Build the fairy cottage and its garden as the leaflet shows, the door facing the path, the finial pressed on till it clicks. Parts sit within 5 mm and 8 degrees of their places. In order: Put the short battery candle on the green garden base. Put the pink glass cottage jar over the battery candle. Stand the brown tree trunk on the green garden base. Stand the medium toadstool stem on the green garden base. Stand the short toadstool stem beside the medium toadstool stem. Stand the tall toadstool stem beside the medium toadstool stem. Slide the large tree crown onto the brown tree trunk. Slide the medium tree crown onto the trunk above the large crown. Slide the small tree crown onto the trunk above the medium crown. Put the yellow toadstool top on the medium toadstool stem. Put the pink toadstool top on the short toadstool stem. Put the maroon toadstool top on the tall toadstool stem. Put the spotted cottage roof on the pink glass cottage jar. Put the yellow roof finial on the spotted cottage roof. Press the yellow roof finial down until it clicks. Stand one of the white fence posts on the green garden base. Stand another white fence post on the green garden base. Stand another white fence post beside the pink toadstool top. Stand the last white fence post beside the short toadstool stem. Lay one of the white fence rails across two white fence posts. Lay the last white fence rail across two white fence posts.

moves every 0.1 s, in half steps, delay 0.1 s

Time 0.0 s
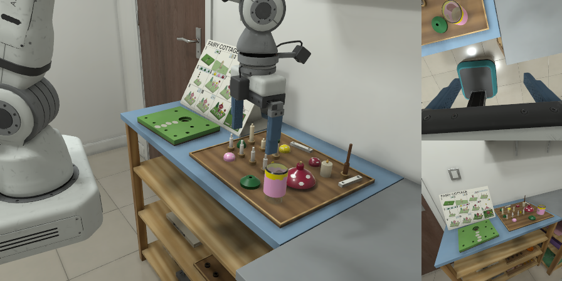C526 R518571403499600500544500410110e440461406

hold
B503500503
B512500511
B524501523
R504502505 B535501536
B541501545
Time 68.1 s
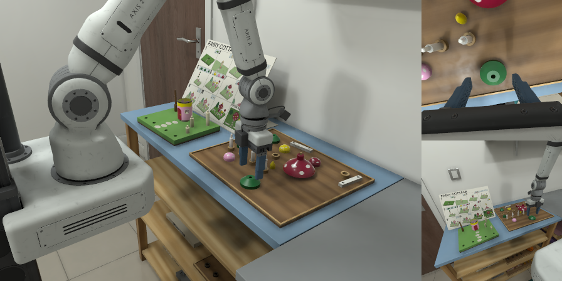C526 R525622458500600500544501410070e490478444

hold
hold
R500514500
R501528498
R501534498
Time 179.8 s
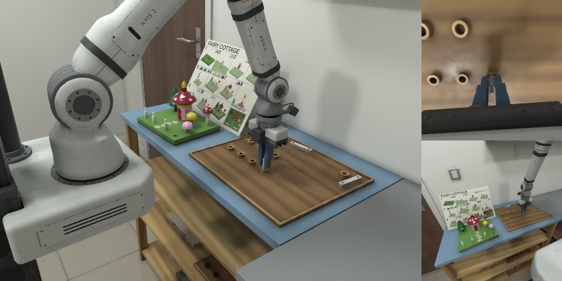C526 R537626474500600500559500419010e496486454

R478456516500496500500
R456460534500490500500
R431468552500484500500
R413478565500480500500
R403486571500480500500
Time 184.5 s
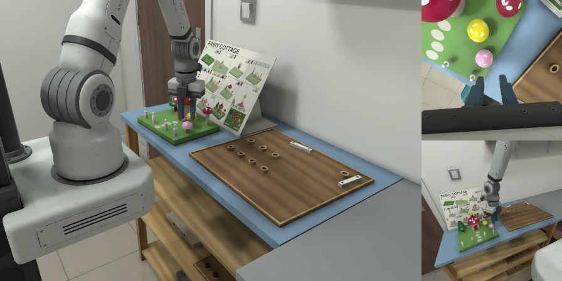C526 R481610523500600500597500474026e456475476

R615506487498464499500
R615510487498464499500
R615514487501464498500
R612514488501464498500
R613514486501464498500
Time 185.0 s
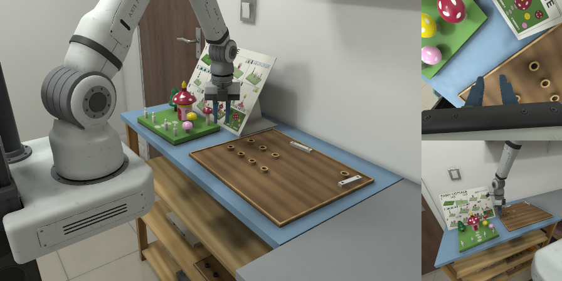C526 R509613520500600500600500505026e471480475

R613514486498464499500
R613514486498464499500
R612514488501462498500
R614514489501464498500
R613514486501464498500
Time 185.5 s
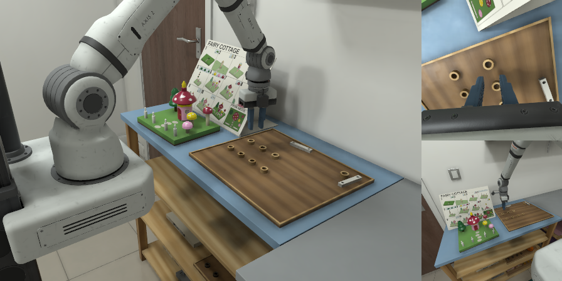C526 R537616517500600500593500536026e487490474

R612518488499464497500
R607520488501466498500
R600522488500468500500
R580522489500474500500
R557522493499480497500
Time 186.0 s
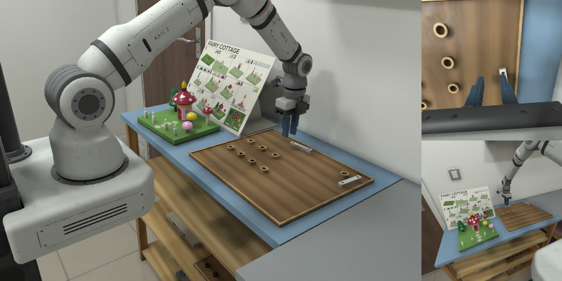C526 R565622514499600500577501563026e504507472

R533520497
R519518498501494498500
hold
R503504499
hold
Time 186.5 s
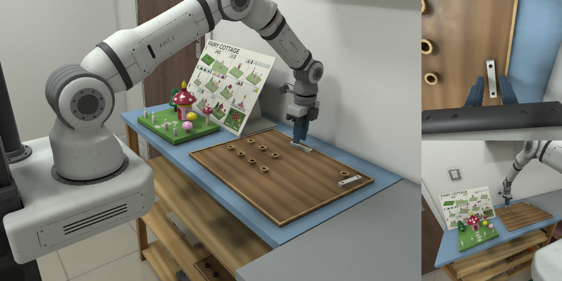C526 R570625513500600500574500568026e507512472

hold
R498500499500500500496
hold
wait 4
R500508500
R502518501
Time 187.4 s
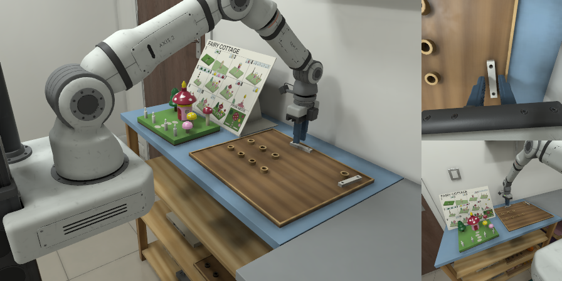C526 R570625513500600500574500568022e507512472

R499524502
R499520502
R500516500
R500512500
R500508500
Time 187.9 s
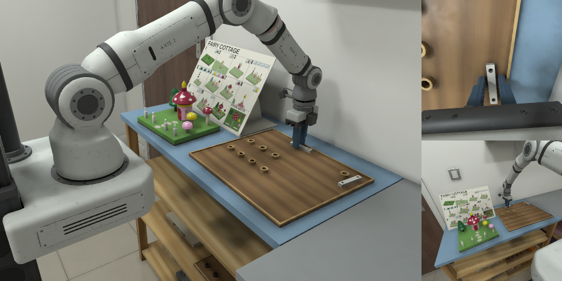C526 R570630514500600500574500568022e508515473

R500502500
hold
hold
hold
R500498500500500500478
hold
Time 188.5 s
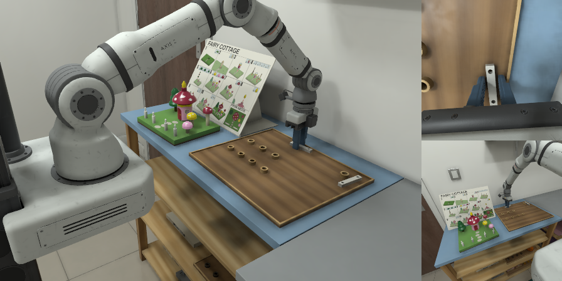C526 R570631514500600500574500568022e508516473

hold
hold
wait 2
R493484501
R480470503
R451460508500502500500
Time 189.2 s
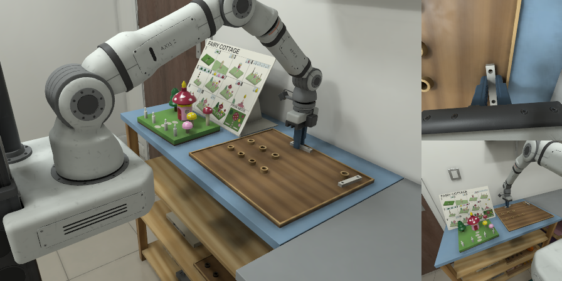C526 R570630514500600500574500568013e508515473

R419462513
R398466520
R389470519499502502500
R386478520
R384482519500502500500
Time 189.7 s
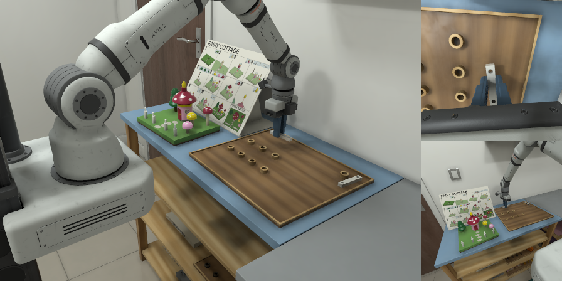C526 R551621517500600500575500567013e497500474

R384484519500502500500
R384482519
R386484520499502502500
R384484519499502502500
R384484521
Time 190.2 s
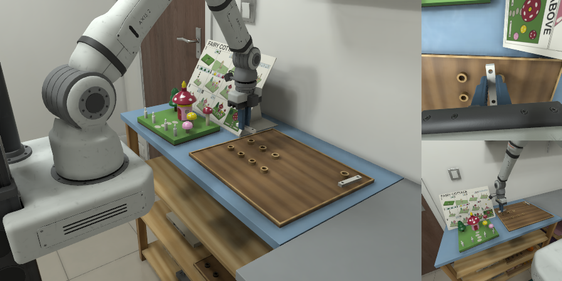C526 R522617522501600500576500565013e481488477

R384484519502502501500
R386484520
R386484520499504502500
R385486522
R384488521
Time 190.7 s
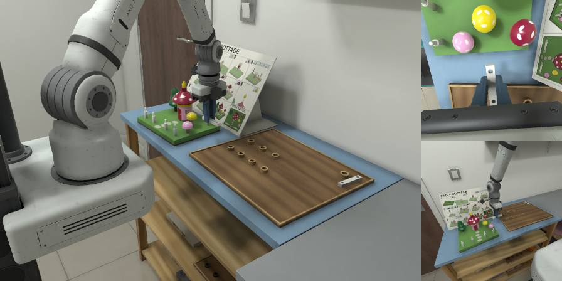C526 R493613527501600500577499564013e465480479

R387492519502502501500
R394494518
R413500516
R435506512
R461512507
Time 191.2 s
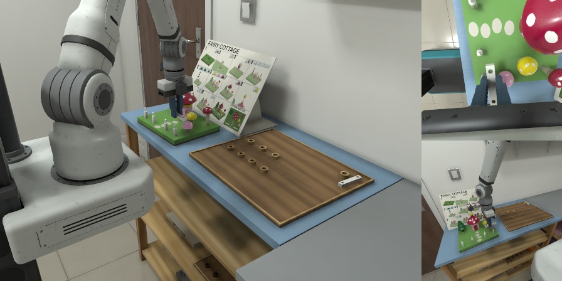C526 R467612532501600500578499562013e450477481

R478514504499502502500
R492510503
R497504501
hold
hold
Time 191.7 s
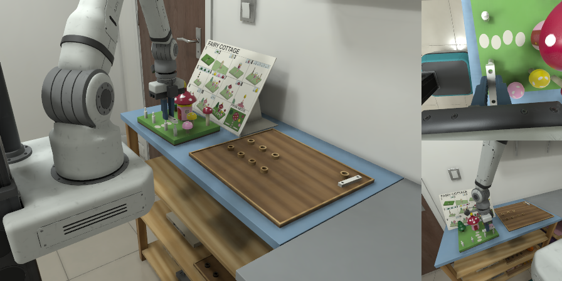C526 R461614533500600500579500562013e448478483

hold
R500508500
R500516500
R500520500
R500518500
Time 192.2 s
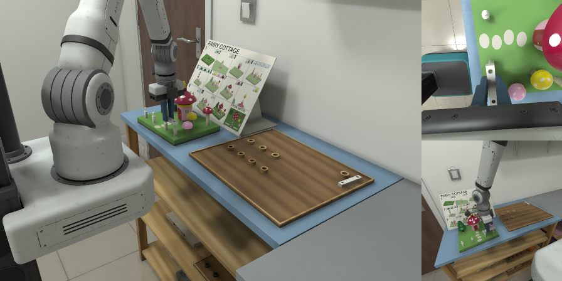C526 R461616533500600500579500562013e448479484

R500518500
R500518500
hold
hold
hold
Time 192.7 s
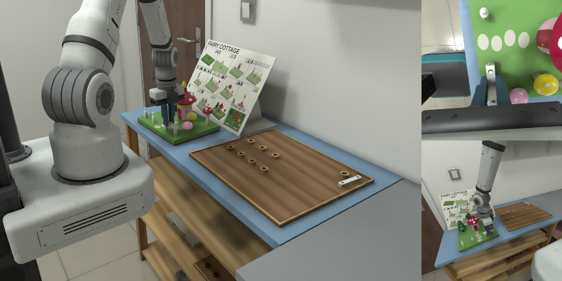C526 R461620533500600500579500562013e449481487

hold
R500500500500500500515
hold
hold
hold
hold
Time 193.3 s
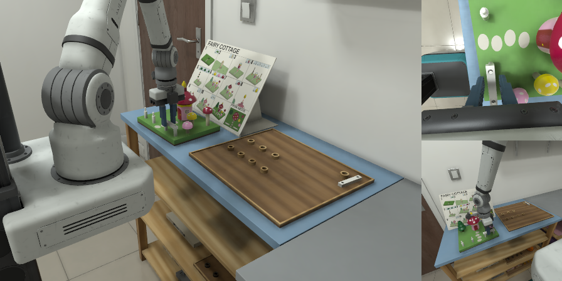C526 R461620533500600500579500562028e449481487

hold
R504482497
R511466492500504500500
R532456481500512500500
R558462467500522500500
R585474453500530500500
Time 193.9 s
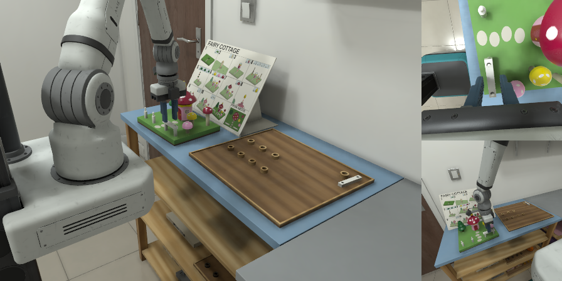C526 R464614531500600500581500559028e449478483

R599486443500536500500
R605496439500540500500
R605502439500542500500
R606506438498540499500
R606510438498540499500
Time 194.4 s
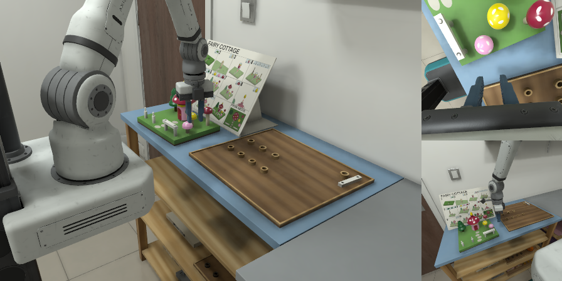C526 R487611518500600500595500532028e461475473

R608510438498540499500
R607510440501540498500
R607510440501540498500
R605510439498540499500
R608510438498540499500
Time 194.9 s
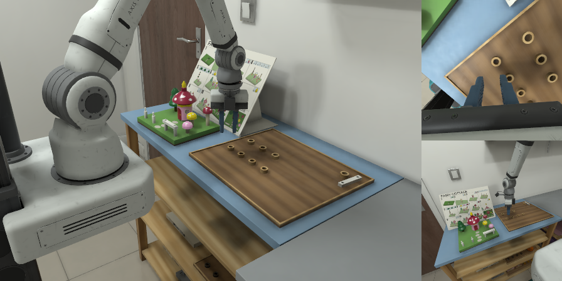C526 R513613503500600501600500497028e476478466

R608510438498540499500
R606510438500542500500
R605510439500540500500
R605510439501540498500
R605510439499540497500
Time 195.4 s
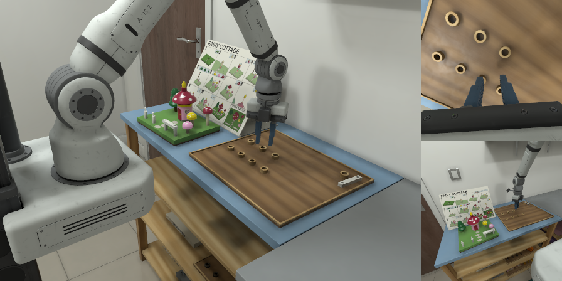C526 R543616486499600500592501460028e494485456

R605508439498540499500
R605510439498540499500
R605510439500540500500
R605512439501540498500
R603516440501540498500
